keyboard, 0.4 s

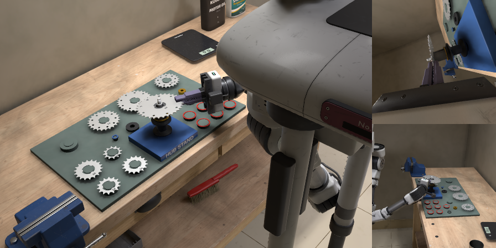R -57 704 1005, -96 4 -28, 7 99 -9, 1. Base. Camera 840, -3 62 79, 100 6 0

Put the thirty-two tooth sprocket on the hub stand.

> f4 i2 j2 x1
